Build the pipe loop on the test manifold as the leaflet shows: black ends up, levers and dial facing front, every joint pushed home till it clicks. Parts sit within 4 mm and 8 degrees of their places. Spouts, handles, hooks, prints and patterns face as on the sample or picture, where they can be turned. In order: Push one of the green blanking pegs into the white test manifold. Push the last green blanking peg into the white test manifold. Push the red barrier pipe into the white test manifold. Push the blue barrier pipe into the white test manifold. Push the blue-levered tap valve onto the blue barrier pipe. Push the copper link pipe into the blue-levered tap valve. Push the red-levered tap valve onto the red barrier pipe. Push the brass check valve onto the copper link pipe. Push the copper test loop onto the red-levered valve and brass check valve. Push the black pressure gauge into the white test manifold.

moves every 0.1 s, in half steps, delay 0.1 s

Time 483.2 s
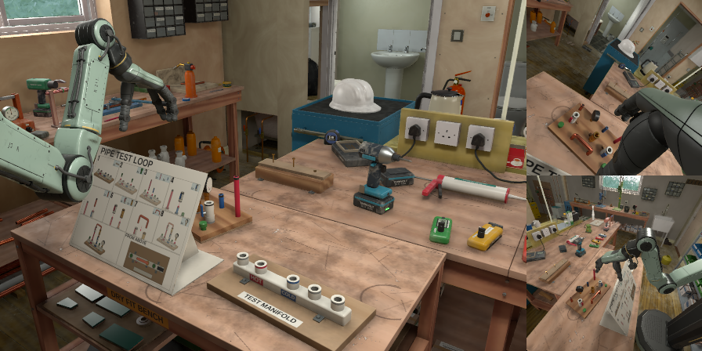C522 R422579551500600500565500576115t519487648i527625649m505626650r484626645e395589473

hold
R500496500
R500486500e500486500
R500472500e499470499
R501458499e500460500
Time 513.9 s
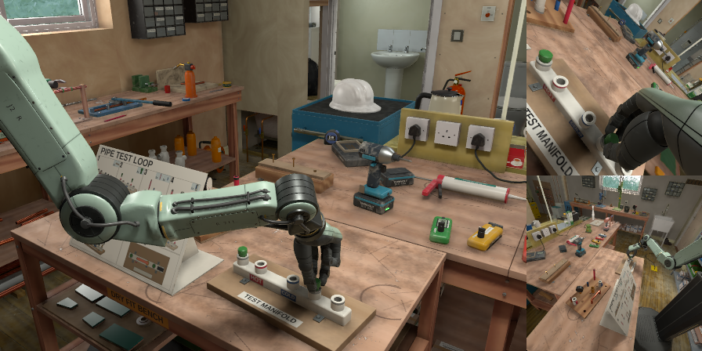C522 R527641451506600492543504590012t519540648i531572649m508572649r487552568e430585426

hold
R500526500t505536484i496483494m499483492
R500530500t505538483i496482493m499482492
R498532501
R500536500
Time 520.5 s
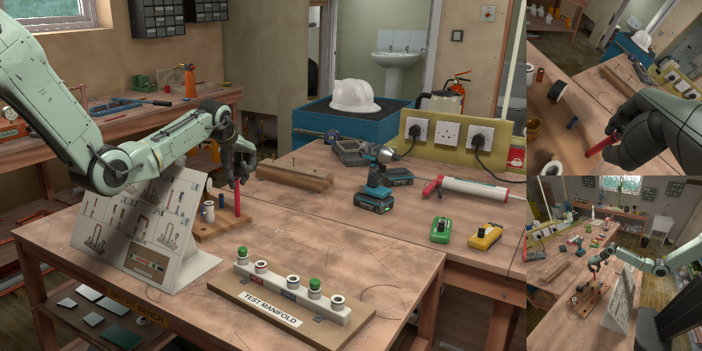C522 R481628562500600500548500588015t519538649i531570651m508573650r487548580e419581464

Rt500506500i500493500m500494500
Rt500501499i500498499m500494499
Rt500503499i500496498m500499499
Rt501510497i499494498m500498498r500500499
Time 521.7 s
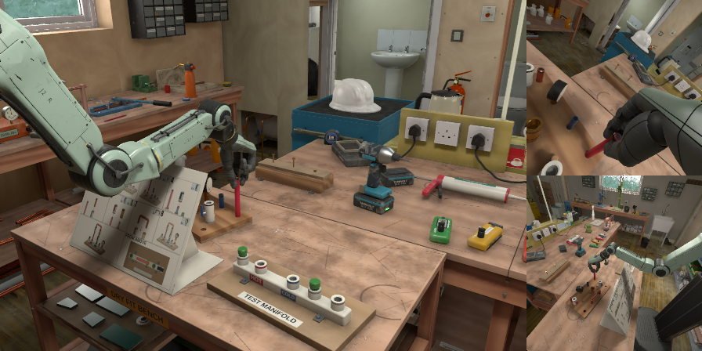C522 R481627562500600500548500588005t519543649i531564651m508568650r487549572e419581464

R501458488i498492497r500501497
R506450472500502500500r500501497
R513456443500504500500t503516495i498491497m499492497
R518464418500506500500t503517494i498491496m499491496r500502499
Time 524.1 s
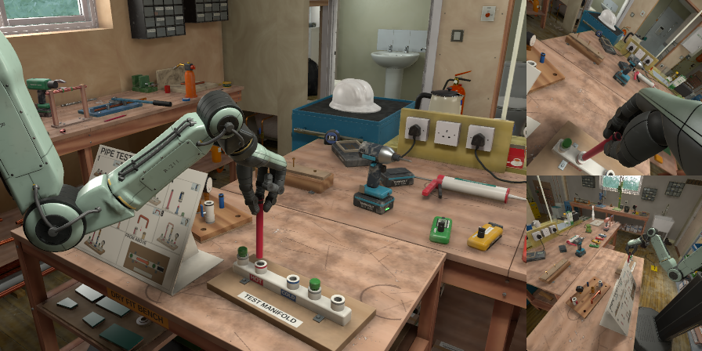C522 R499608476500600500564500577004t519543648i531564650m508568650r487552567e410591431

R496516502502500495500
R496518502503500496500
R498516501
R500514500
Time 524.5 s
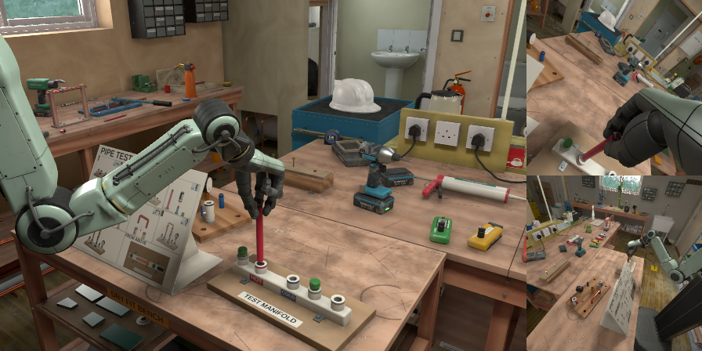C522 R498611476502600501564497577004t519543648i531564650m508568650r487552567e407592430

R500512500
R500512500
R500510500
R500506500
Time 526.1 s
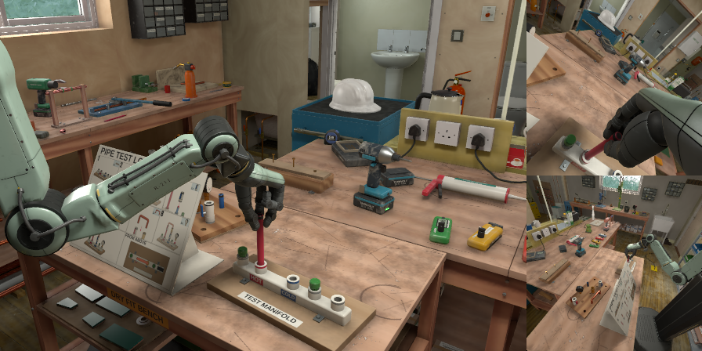C522 R499618476504600502564496576003t519544648i531563650m508567649r487552567e403592429

R500520500
hold
R498518501
R498506501
R500496500
R500496500
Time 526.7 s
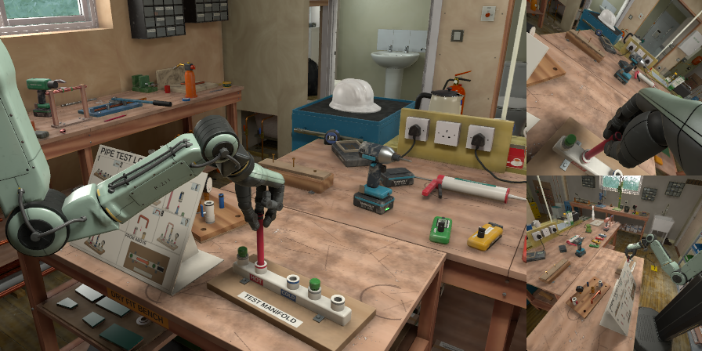C522 R498618476503600502564497576003t519544648i531564650m508568649r487552567e403593429

hold
Rt502518494i497490496m500492496
Rt502519494
Rt502515495i498492497m500493497
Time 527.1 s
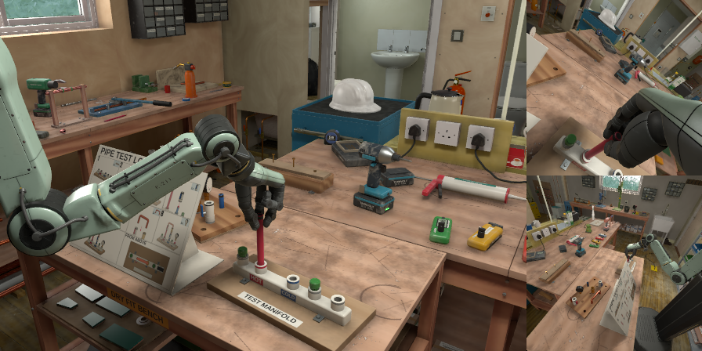C522 R498618476503600502564497576003t519544648i531564650m508568649r487552567e403593429

R498502501t501505499i499497499m500497499
R497508499t500499500i500500499m499500500
R497506499i500501500m500501500
R498502501t500499500m500501500
R498500501i500501500m501501500
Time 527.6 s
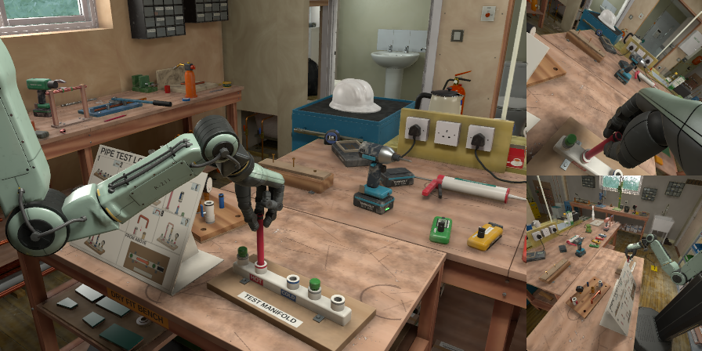C522 R498618476503600502564497576007t519542649i532566651m508569650r487552567e403592429

R498498501t500497500i499503500m500503500
Rt500493500i500509500m500508500r500498503
Rt500490500i500514499m500512500r500497507
Rt501490500i499515499m500512500r500497508
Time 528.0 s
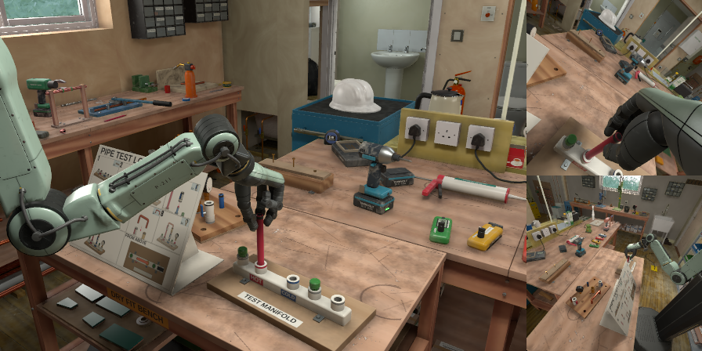C522 R498617476503600502564497577021t519536649i531574650m508577650r487550570e403592429

Rt501494500i499508500m500505500r500498507
Rt500498500r500500505
R500498500t500499500m500499500r500500504
R500486500t500499500i500501500m500501500
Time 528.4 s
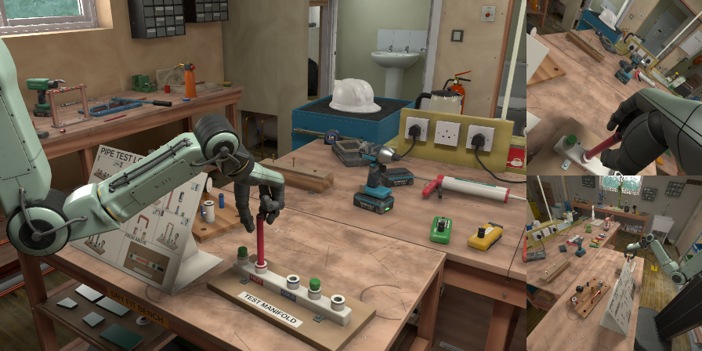C522 R498617476503600502564497577033t519530649i530582650m508582650r487549578e403592429

R500472500
R497460506500498500500t500499500
R494454519498496501500
R486472550498490501500
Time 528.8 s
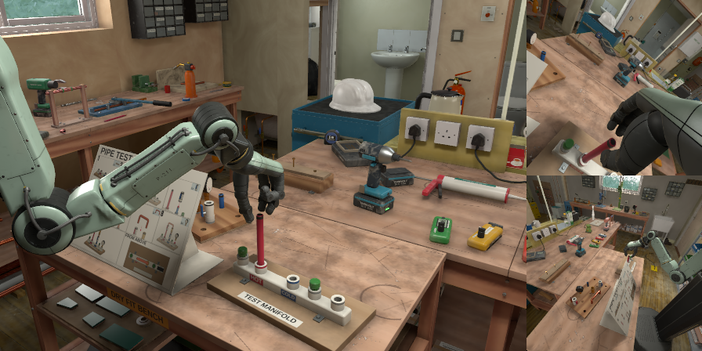C522 R498610477503600502564497577035t519529649i530583650m508583650r487548579e405592430

R476496583498482501500
R471512595496480502500
R472516596496480502500
R472520594498480501500
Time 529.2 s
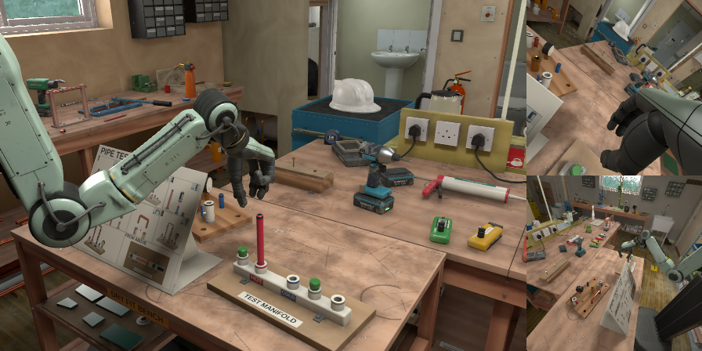C522 R492610497502600499551500586035t519529649i530583650m508583650r487548579e410591436

R472522592499480503500
R472522592499480503500
R474524593500480500500
R474526593500480500500
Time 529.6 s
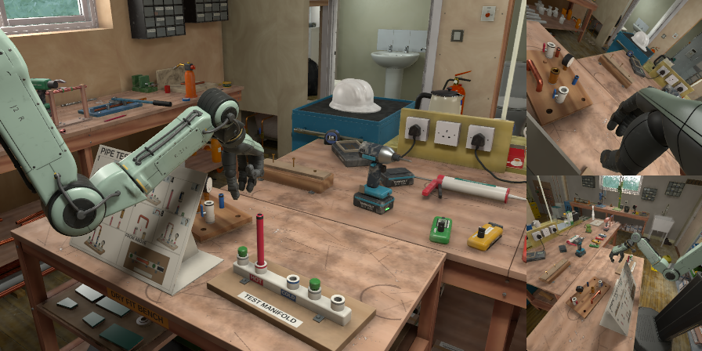C522 R486615515501600497539502592035t519529649i530583650m508583650r487548579e413590441

R472526592498480501500
R472524592498480501500
R473526591501480502500
R473528591501480502500
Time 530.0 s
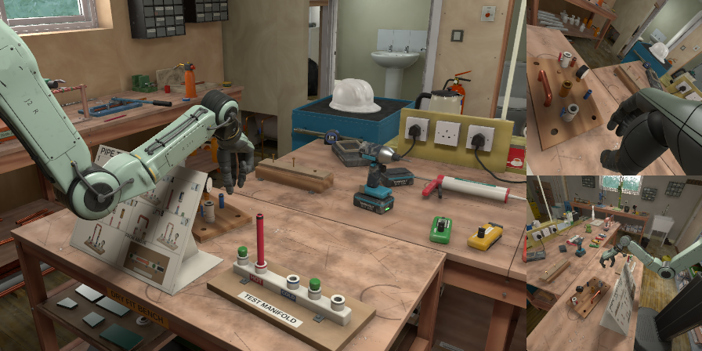C522 R480620536501600495524505597035t519529649i530583650m508583650r487548579e417587450

R473528591498480501500
R473528591498482501500
R473530591500482500500
R473532591501480502500
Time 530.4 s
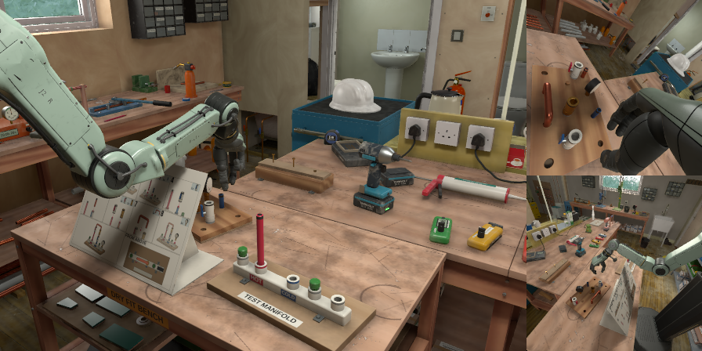C522 R473628559501600492508508599035t519529649i530583650m508583650r487548579e422579466

R474534588501480502500
R478534575500484500500
R485534558500488500500
R491530534
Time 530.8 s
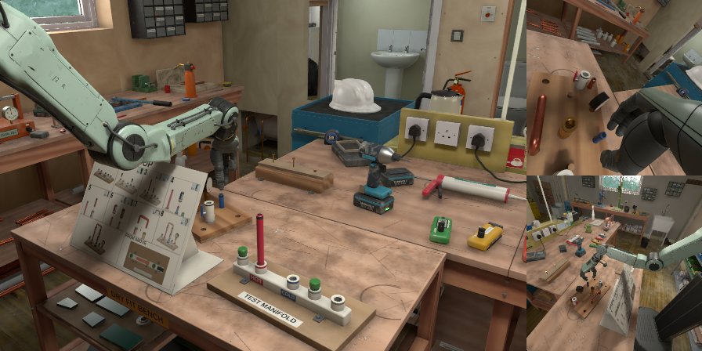C522 R468635576500600491495509599035t519529649i530583650m508583650r487548579e426570480

R496524514502498499500
R499516503
hold
hold
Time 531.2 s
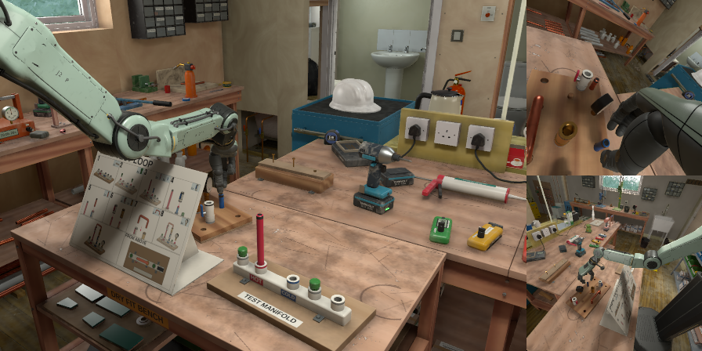C522 R467639578501600491494509599035t519529649i530583650m508583650r487548579e427568482

R502516499t500502500i500498500m500499500
R502530499t500505500i500494500m500495500
R502536499
R500536500t500504500i500494500m500495500
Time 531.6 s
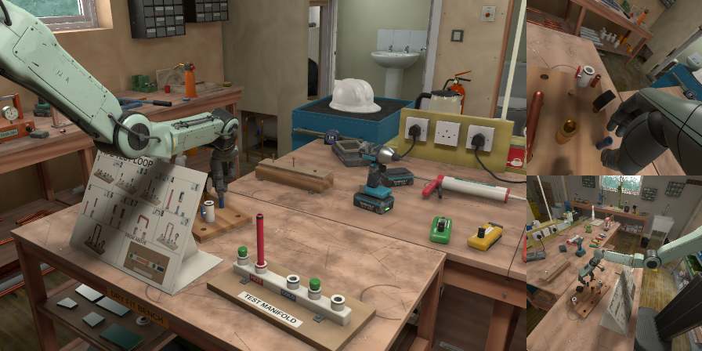C522 R468644577501600491494509599027t519533649i530579650m508580650r487548579e427567482

R500528500t500504500i500494500m500495500
R500518500i500494500
Rt500504500i500494500m500495500
Rt500504500i500494500m500495500
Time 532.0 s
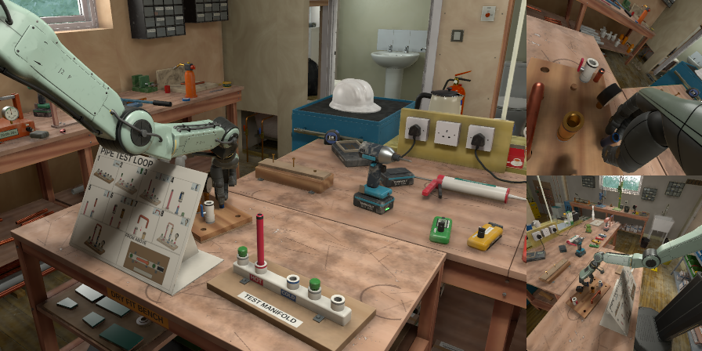C522 R468649577501600491494509599017t520537649i530572650m508574650r487548579e428566483

R500500500t500504500i500494500m500495500
Rt500504500i500494499m500495500
Rt500504500i500498499m500495500
Rt500499500m500495500
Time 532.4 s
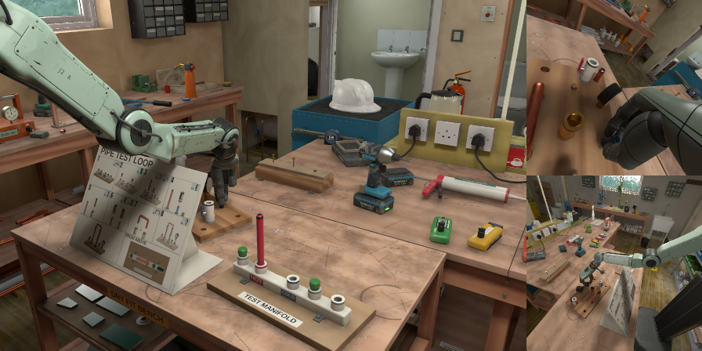C522 R468649577501600491494509599009t519540649i531567650m508569650r487548579e428566483

Rt500502500i500498500m500500499
Rt501508498i499495499m500498498r500500499
Rt501514496i499493498m500496498r500500496
Rm500495498
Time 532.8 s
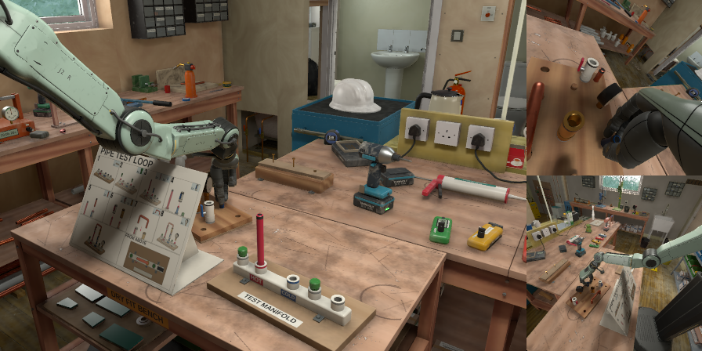C522 R467649577501600491494509599006t519541649i531566650m508568649r487548578e428566483

Ri498493498m500494498r500500496
Rt501511497r500500497
R500498500t501512496r500500497
R500486500i498493497r500501497
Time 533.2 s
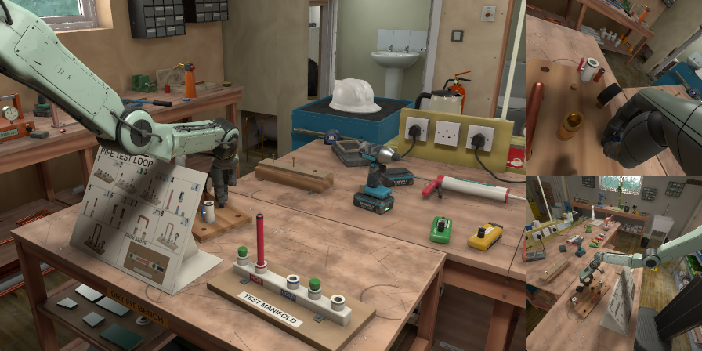C522 R468649578501600491494509599005t519542648i531565650m508568650r487549574e428566483

R501472497m499493497r500501497
R509458486500506500500t501513496i499492497r500501497
R522450473500512500500r500501497
R541454449500520500500t502514496r500501497
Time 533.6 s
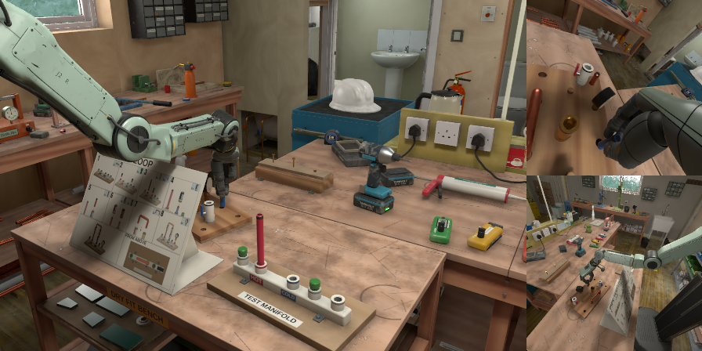C522 R469642576501600492497508600005t519542648i531565650m507567650r487550570e427569481

R558462431499530503500t502516495i498492497m500492496r500501498
R565470421499532503500r500502499
R564474416500532500500
R562478415497532499500
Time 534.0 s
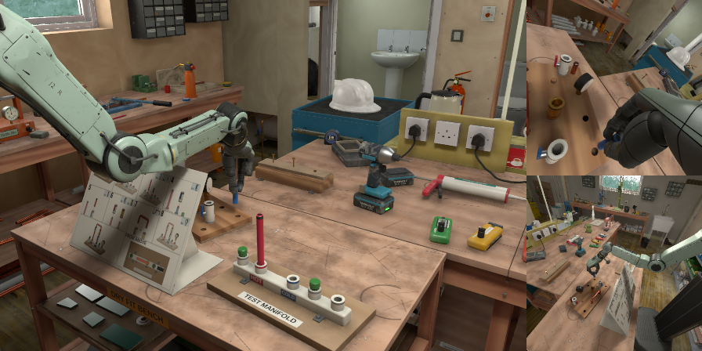C522 R483633558498600493522507597004t519543648i531564650m508567650r487552568e426578467

R559480415497532499500
R557482411498532501500
R555484408498530501500
R553482407499530498500
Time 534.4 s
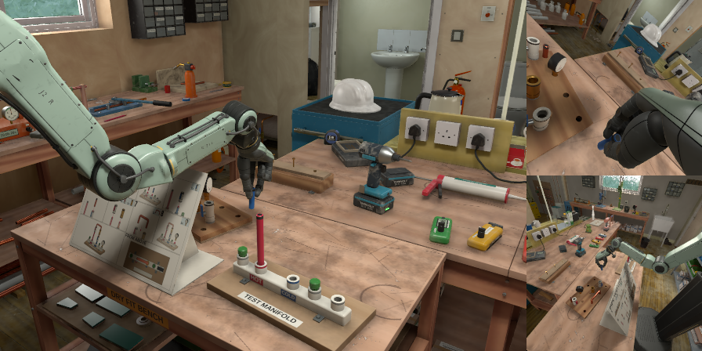C522 R496628538496600493544508589004t519543648i531564650m508567650r487552568e425582457

R547484405499528498500
R544486402498528501500
R539484403498528501500
R536486402497528499500
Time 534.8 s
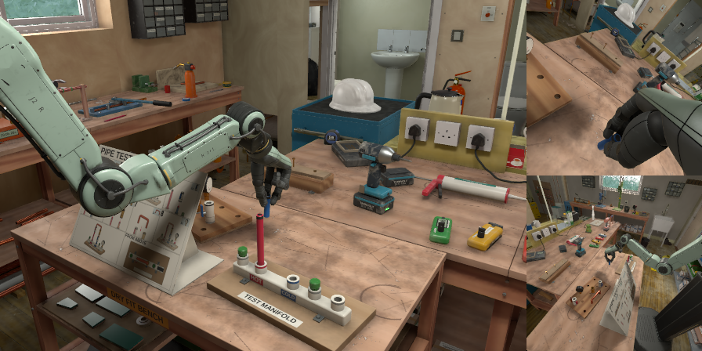C522 R505624517495600494563508577004t519543648i531564650m508567650r487552568e423585448

R534488396497528499500
R529488396498528501500
R525490397498528501500
R522492396497526499500
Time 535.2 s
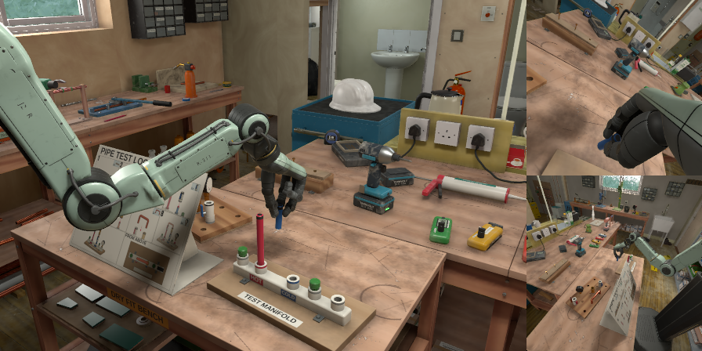C522 R512622494494600495578508562004t519543648i531564650m508567650r487552568e420588440

R519496395498528501500
R517500396498528501500
R514506398497528499500
R510516411497524499500
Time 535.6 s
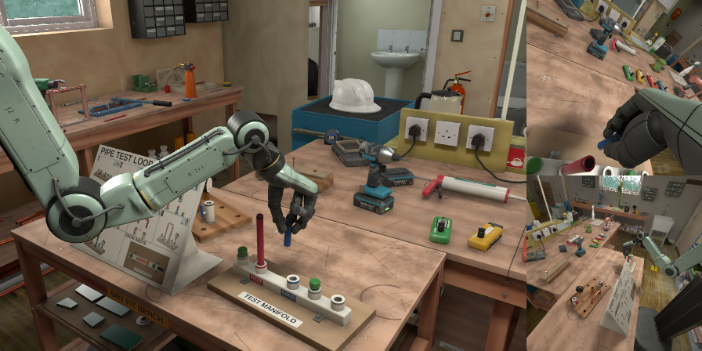C522 R515621470493600496590508544004t519543648i531564650m508567650r487552568e416590433

R508524433500518500500
R505530461500512500500
R501530484t503515495
R501518497
